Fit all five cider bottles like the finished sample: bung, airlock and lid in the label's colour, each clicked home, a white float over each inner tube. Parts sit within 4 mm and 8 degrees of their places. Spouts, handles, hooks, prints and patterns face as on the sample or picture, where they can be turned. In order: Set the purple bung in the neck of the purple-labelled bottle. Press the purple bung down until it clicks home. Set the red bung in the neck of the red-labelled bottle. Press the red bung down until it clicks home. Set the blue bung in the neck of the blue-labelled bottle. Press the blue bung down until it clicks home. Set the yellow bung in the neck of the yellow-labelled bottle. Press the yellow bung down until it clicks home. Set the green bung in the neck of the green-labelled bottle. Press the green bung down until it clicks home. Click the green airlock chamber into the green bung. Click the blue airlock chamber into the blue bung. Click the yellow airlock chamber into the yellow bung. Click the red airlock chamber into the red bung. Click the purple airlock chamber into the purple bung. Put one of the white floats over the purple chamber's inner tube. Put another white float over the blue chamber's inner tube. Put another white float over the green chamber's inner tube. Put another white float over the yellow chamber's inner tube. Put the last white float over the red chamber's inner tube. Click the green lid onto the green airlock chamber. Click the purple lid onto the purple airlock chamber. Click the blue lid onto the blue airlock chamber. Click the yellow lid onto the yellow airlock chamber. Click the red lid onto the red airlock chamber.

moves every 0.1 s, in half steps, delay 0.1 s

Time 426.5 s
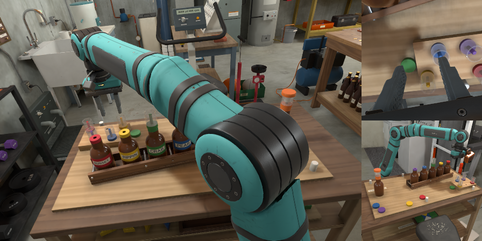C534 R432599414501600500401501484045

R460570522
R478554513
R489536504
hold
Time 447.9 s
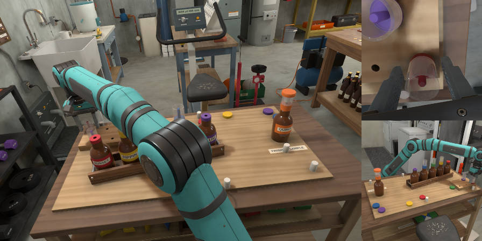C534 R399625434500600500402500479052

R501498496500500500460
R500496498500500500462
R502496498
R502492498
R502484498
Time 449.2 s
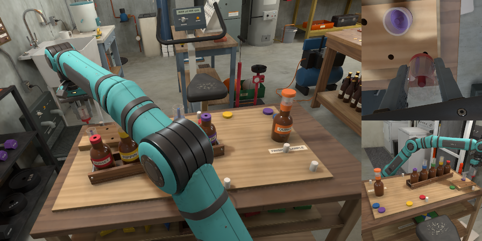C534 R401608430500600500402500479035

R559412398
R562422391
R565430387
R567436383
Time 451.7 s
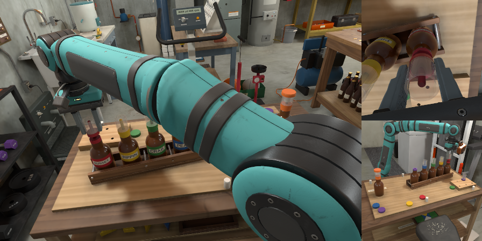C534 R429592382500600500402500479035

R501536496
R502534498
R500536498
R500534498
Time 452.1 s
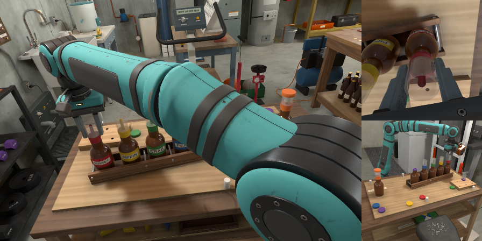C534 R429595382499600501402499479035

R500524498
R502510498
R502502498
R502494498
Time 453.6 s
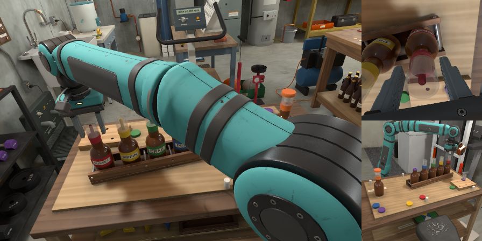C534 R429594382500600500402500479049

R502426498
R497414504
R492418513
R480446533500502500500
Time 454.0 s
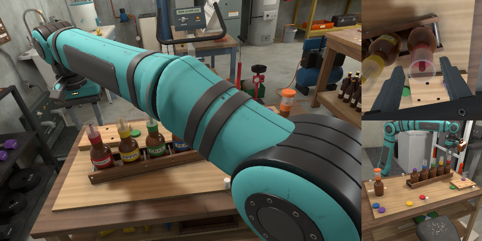C534 R429585382500600501402500479049

R468484558500504500500
R457522578500506500504
R449552589500506500500
R447572593500506500500
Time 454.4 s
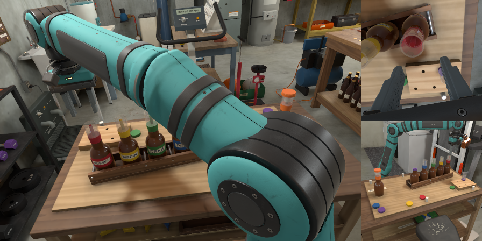C534 R424580389500600501402500480053

R447584593500506500500
R449588591500506500500
R451592587500506500500
R457590576500506500500
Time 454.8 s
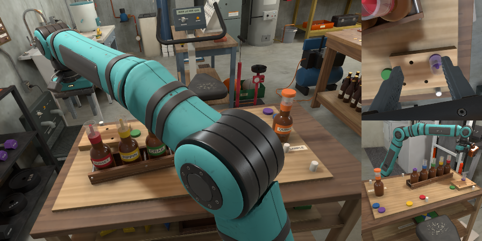C534 R416593405500600500401500483053

R466586561502506500500
R477572543
R486554524
R494534511
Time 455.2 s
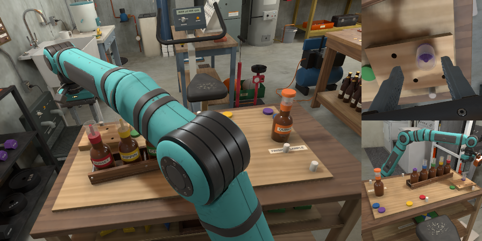C534 R409607416501600500401501487053

R497518504
hold
hold
hold
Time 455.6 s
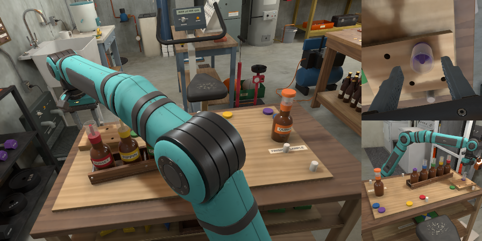C534 R408612417500600500401500487053

R502512498
R502530498
R502550498
R502558498
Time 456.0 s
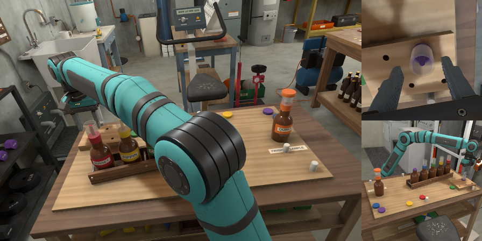C534 R408615418500600501401500487053

R503556496
R503546496
R501530496
R500518498
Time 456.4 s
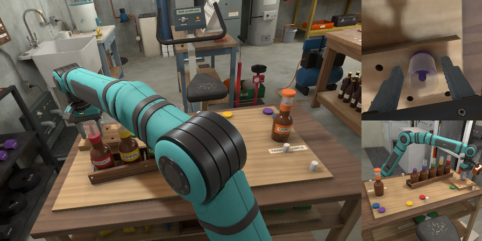C534 R408624417500600501401500487053

hold
hold
hold
R502496498500500502460
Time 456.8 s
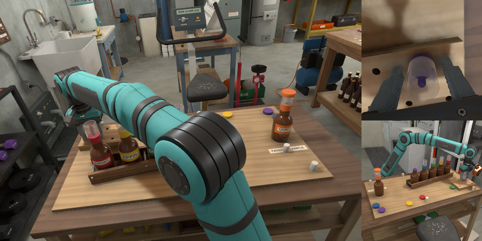C534 R408626418500600501401500487053

R502496498500500502460
R502496498500500500460
R503496496500500500490
R501492496500500500490
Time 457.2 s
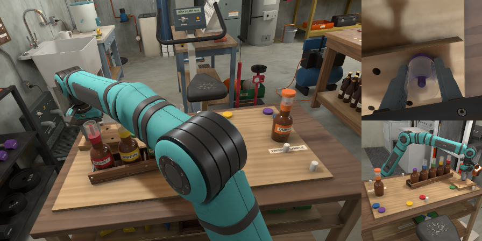C534 R408626418500600500401500487035

R501484496500500500490
R500468498
R502452498
R504430499
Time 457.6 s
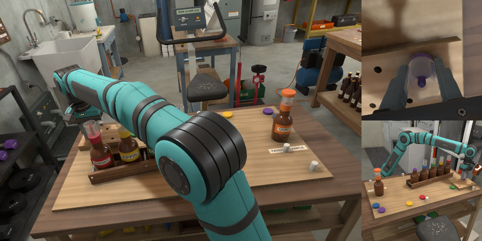C534 R408623417500600500401500487035

R509406497
R517384495
R530372493
R550368490
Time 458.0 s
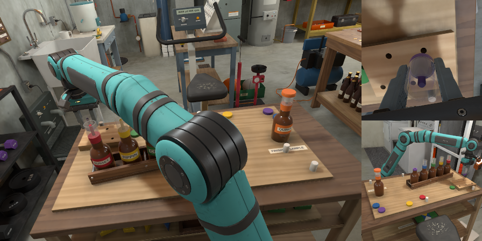C534 R410609417500600500401500487035

R569374487500498500500
R590386484
R605400478
R619418477500498500500
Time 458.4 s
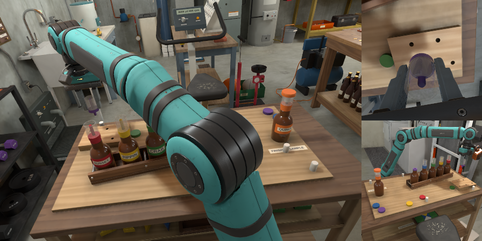C534 R420590416500600500401500486035

R629432476
R636446475500498500500
R640458476
R642466474500498500500
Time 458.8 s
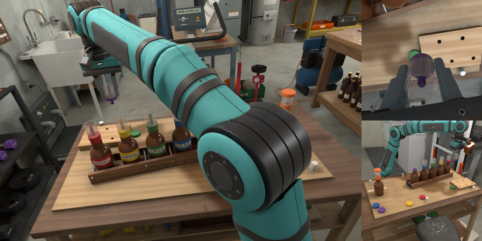C534 R440579412499600500401499485035

R642470474
R644472473500498498500
R644472473500498498500
R644474473
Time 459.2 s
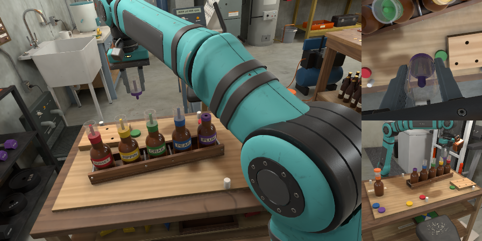C534 R463575409499600500401499484035

R644474475500498500500
R644480475500498500500
R644486475
R642498472500498498500
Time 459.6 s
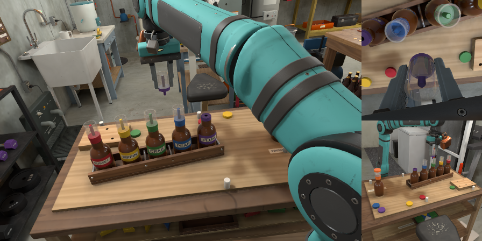C534 R485572405499600500401499483035

R640510474
R625528476500498498500
R600546482
R569554487
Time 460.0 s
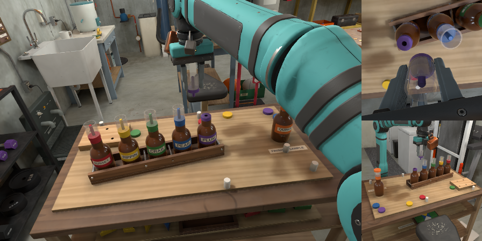C534 R507574401499600500402499482035

R540550492
R519536495
hold
hold
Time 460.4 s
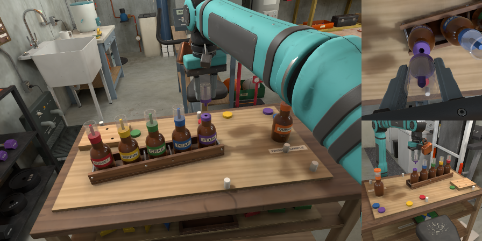C534 R513582400500600500402500482035

hold
hold
R500508498
R500518498
R500532498
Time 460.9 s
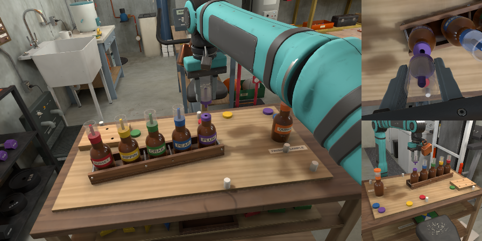C534 R513583400500600500402500482035

R503540496
R503538496
R503532496
R500526498
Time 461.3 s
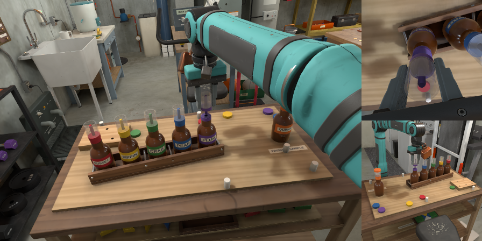C534 R513589400500600500402500482035

R500528498
R500534498
R502540498
R502536498
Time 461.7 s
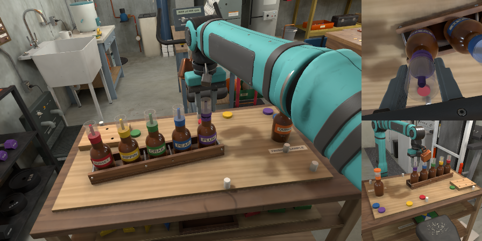C534 R513595400500600500402500482035

R502534498
hold
hold
R500524498
R500512498
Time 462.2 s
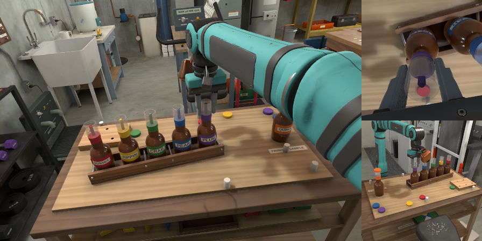C534 R513595400499600501402500482035

R500504498
R500496498
R502494498
hold
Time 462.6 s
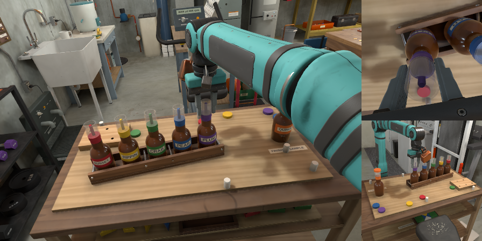C534 R513595400500600500402500482035

hold
hold
hold
R501510496
R501524496
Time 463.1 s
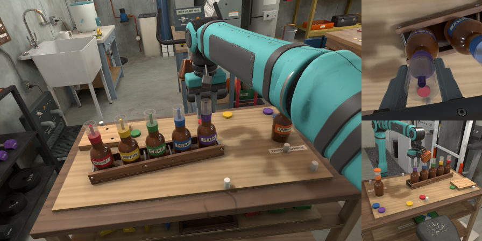C534 R513595400500600500402500482035

R501532496
R502540498
R502542498
hold
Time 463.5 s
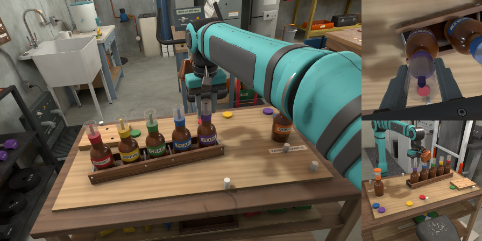C534 R513595400499600501402500482035

hold
hold
R502526498
R502514498
R502502498
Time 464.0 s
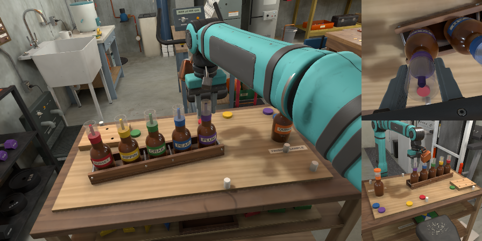C534 R513595400499600501402500482035

R503494496
R503492496
hold
hold
hold
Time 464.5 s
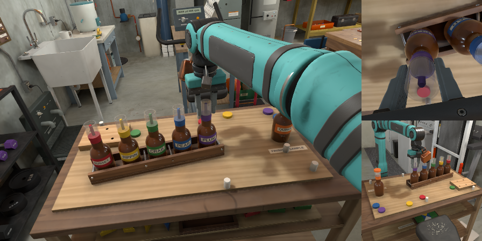C534 R513595400500600500402500482035

R503492496500500500514
hold
hold
hold
R500490498
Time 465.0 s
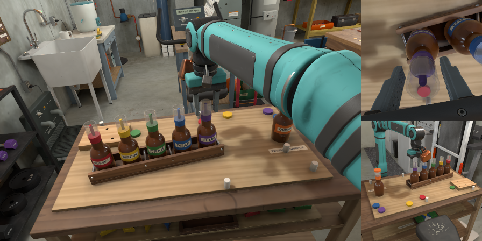C534 R513595400500600500402500482049

R500476498
R500452498
R500426498
R511416496500496500500
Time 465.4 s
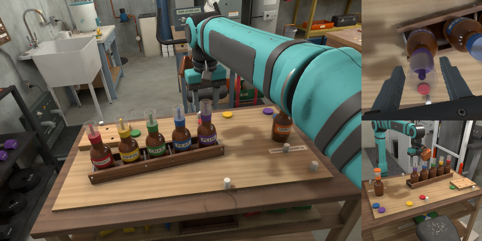C534 R513591400500600500402500482049

R527420494500490500500
R556444491500472500500
R585474487500448500500
R604504484500422500487
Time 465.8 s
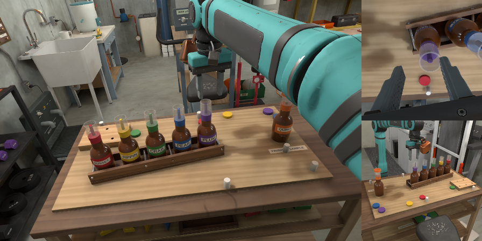C534 R518579400500600500403500474049

R610522483500406500500
R606534485500398500500
R600538486500396500500
R593540487500396500500
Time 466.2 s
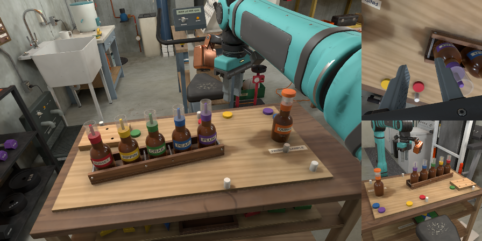C534 R535583398499600500428499431036

R589540486500396500500
R587540488502396498500
R585544489500394498500
R583546487500394498500
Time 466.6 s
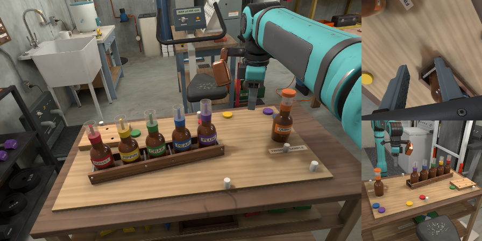C534 R549590396499600500476500403036

R583548487500394500500
R583552487500396500500
R583558487500396500500
R585568487500396498500
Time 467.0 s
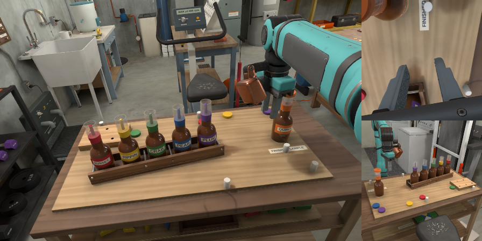C534 R562598394499600500534500406036

R585580487500396498500
R577588488500412498500
R562592490500438500500
R544582493500466500500
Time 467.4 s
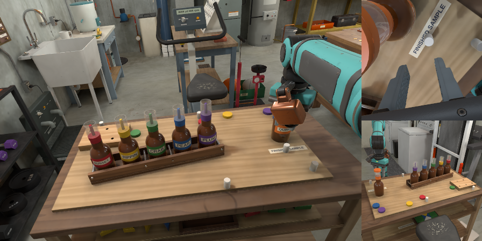C534 R575611393500600500577500436036

R525564496500484498500
R511540496
R503520496
hold
